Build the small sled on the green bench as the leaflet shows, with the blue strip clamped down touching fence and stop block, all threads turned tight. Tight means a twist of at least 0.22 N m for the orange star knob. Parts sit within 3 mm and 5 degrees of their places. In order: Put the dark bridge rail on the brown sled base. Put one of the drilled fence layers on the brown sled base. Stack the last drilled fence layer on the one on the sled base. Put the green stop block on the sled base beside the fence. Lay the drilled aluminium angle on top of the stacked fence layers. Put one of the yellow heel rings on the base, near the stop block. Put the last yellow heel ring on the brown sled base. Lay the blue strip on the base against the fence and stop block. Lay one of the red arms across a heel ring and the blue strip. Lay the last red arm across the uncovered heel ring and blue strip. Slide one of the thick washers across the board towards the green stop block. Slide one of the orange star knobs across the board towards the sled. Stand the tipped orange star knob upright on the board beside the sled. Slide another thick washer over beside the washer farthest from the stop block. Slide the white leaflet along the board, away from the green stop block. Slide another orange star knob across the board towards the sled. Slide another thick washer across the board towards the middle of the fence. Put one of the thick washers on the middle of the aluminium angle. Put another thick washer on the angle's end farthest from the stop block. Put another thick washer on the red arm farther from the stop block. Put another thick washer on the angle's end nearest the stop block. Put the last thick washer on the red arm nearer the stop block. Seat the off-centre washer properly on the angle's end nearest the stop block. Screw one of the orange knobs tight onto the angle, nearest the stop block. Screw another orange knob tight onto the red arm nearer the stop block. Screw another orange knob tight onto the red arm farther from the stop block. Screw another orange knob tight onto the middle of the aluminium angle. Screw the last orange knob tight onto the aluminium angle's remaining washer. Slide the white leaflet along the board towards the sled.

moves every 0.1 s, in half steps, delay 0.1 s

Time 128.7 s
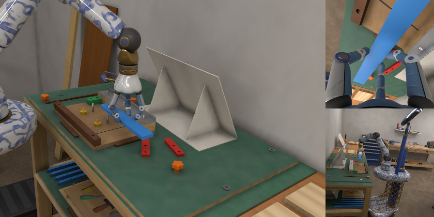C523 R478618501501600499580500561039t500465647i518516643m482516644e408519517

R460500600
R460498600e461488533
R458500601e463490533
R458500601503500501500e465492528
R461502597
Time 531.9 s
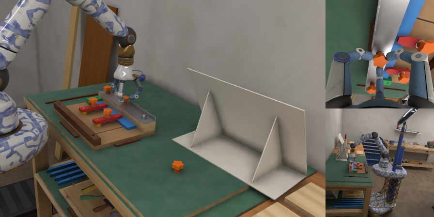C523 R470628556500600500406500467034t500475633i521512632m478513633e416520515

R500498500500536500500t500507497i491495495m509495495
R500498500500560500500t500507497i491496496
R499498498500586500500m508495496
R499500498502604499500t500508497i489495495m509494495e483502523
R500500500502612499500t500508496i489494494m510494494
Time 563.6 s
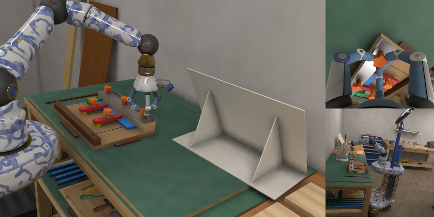C523 R491628528500600499425499433028t500477631i519510631m481510632e414541529

R499500496500488500500t500499500i501500500m500501500
R499498498500488500500t500499500i501501500m499501500
R499498498500486500500t500499500i502501500m499502500
R499498498500480500500t500498500i502501500m498502500
R500498500500460500500t500496500i504502500m496503500
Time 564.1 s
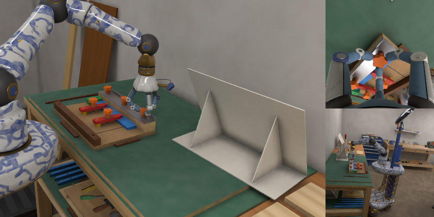C523 R491628528500600499433499426032t500476632i520511632m479510632e414540528

R502498499500440500500t500494501i504503501m495504500
R502498499501416502500t500496500m497503500
R500498500501396502500t500498500e510476475
R500498500500388500500i501501500
R500498500500388500500
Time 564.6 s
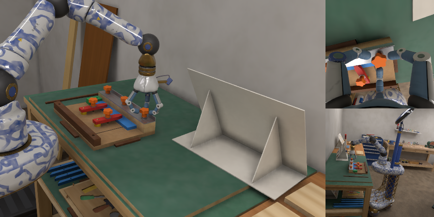C523 R491627528499600500501500400043t500470632i525514632m475515632e416535523

R500498500500388500500
R500500500500388500500e512478474
R500500500500386500500
R500498500500386500500
R500498500500388500500
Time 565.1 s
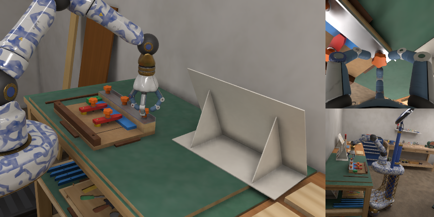C523 R491627528500600500587500451043t500470632i525515632m475515632e420529515

R500500500498388501500
R501500502498388501500e514490476
R500498500501386502500
R500498500501386502500
R502500499500388500500
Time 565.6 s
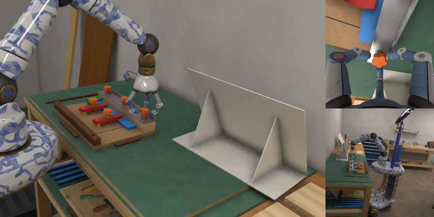C523 R491627528500600500586500551043t500470632i525515632m475515632e424524507

R500500500500388500500e513492478
R498500501500388500500
R500500500500388500500
R502500499498386501500
R500498500498386501500
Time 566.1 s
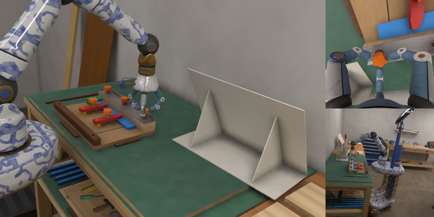C523 R491627528499600500498500600043t500470632i525515632m475515632e428522500

R498498501500388500500
R500500500500388500500
R500500500500388500500e510496481
R500500500500388500500
R499500498500388500500
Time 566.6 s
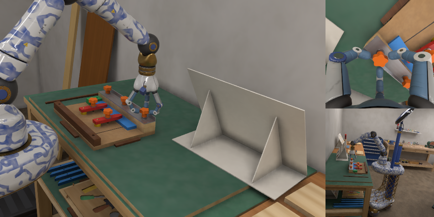C523 R491627528499600500412500548043t500470632i525515632m475515632e432521494

R499500498500388500500
R500500500500394500500
R500500500500434500500
R500500500500476500500
hold
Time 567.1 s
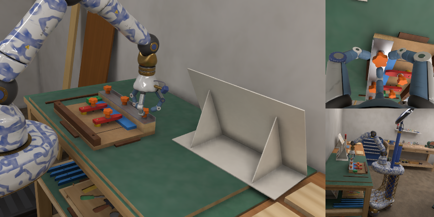C523 R491627528499600500405499468043t500470632i525515632m475515632e435520488

hold
R500498500500504500500i498499500m502499500
R500498500500508500500t500506500i493496500m507496500
R500500500500510500500t500510500i491495500m509495500
R500500500500510500500t500511500i496498500m504498500
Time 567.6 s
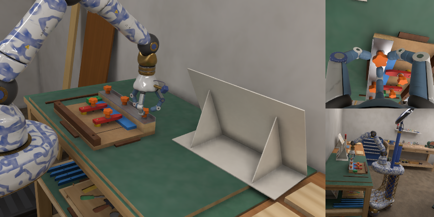C523 R491627528499600500404499471037t500473632i522513633m478513632e435520488

R501500502500512500500t500503500i502501499m504498500
R501500502500518500500t500497500i497498498m502498499
R500500500502536499500t500500498i490495495m507495496
R500500500502560499500t500503497i487494494m509494494e489500517
R502500499500586500500i490495496m507495496
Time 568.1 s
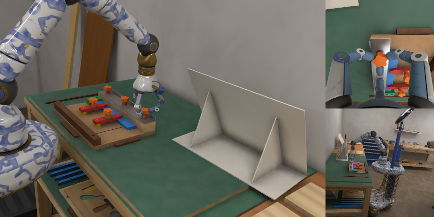C523 R491627528500600501400500494030t500477632i521511632m481511633e435520489

R503500501500604500500i490495495m509495495
R503500501500612500500t500504498i489495494m510494494
R503500501500616500500t500505497i487495493m511493493
R502500499500616500500t500506497i486494492m512492492
R502498499500614500500
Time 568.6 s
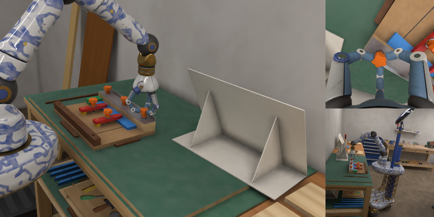C523 R491627528500600500439500579029t500477631i521510632m482511632e431521495

R502498499500614500500e483506530
R502500499502616499500m512493492
R502500499502614499500
R501498497501614502500
R500498500501614502500
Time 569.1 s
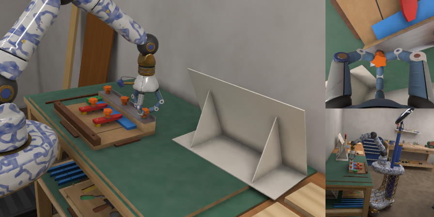C523 R491627528500600500539500592029t500477631i521510632m482511632e427522501

R500500500502614499500e481512530
R499500498502614499500
R500500500500614500500
R500500500500614500500
R500498500502614499500
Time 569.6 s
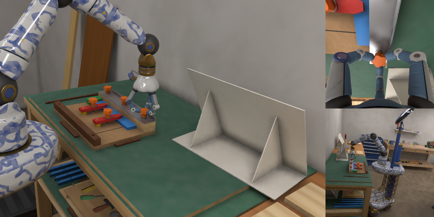C523 R492627528500600500599500510029t500477631i520510632m482511632e423525509

R498500501502614499500e482518532
R498500501500614500500
R498500501500612500500i486495493
R500498500502612499500
R500498500499614498500
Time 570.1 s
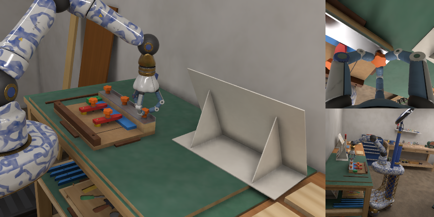C523 R491627528500600500558500419029t500477631i520510632m481511632e419530517

R501500502500614500500e483528536
R501500502500614500500
R501500502500614500500
R500500500499614498500
R500500500499606498500
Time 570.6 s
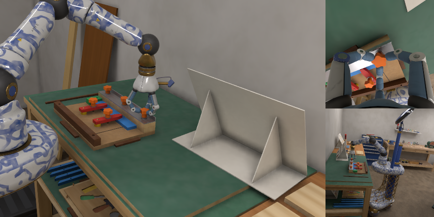C523 R491627528499600500457500410028t500478631i520511632m481511633e416537525

R501500502500566500500
R503500501500526500500
hold
hold
R500500500500500500500i486494491
hold
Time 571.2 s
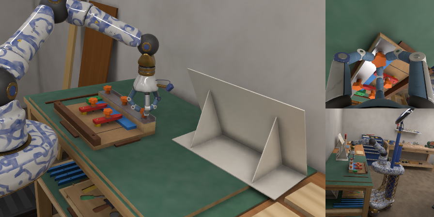C523 R491627528500600500424500435028t500478631i520511633m481511632e414540528

hold
hold
R503500501500494500500t500505498i488495493m511494493
R503500501500488500500t500502499i495498497m505497497
R502498499499486498500t500499500i500499500m501500500
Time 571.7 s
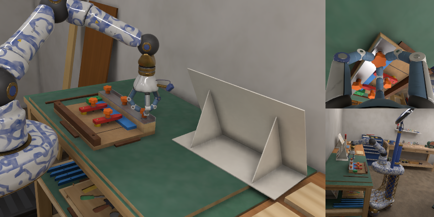C523 R491627528499600500426500433029t500478631i519511632m481511633e415540528

R500500500499486498500i501500500m500501500
R500500500500484500500t500498500i502500500m499501500
R500500500500480500500t500497500i502500500m498502500
R500500500500462500500t500495500i504502500m496503500
R500500500498440501500i504503500m495503500
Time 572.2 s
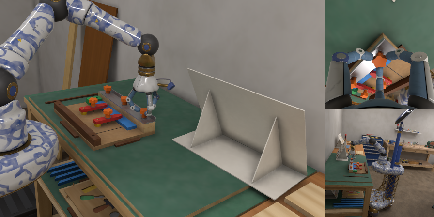C523 R491627528500600500438500421034t500475631i522512633m479512633e415539527

R500498500498414501500t500497501e508482482
R500498500500396500500t500498501
R499498498500388500500
R499500498500388500500
R500500500500388500500e512478474
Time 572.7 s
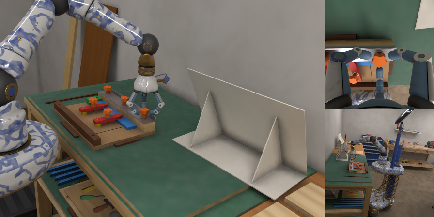C523 R491627528500600500521500402043t500470632i526515633m474515633e417533521

R500498500500386500500
R500500500500388500500
R500500500500388500500
R500498500498388501500
R500498500498386501500e514486474
